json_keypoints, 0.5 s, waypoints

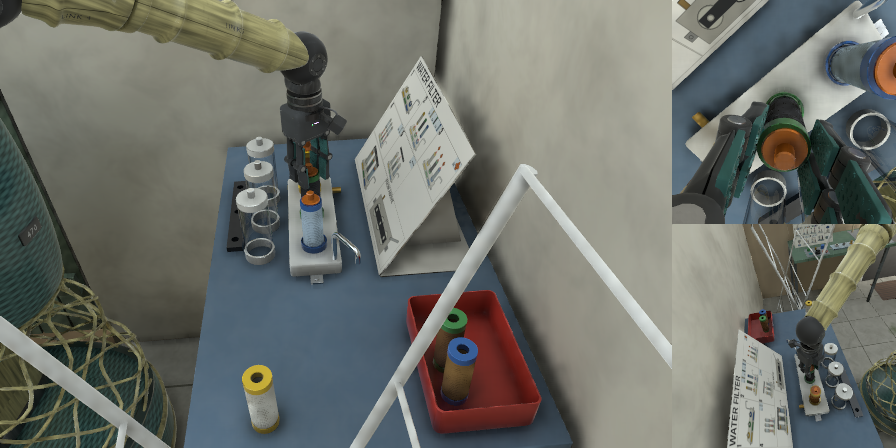R 719 157 145, 0 1 -100, -71 -71 0, 38. Camera 870 -713 721, -9 77 -63, 100 9 -3
{"arm": {"points": [719.5, 156.1, 264.5, 739.5, 177.4, 144.6, 698.3, 136.3, 144.5]}}

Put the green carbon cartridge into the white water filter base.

{"arm": {"points": [719.2, 156.0, 264.3, 745.2, 183.1, 144.4, 692.3, 130.3, 144.3]}}
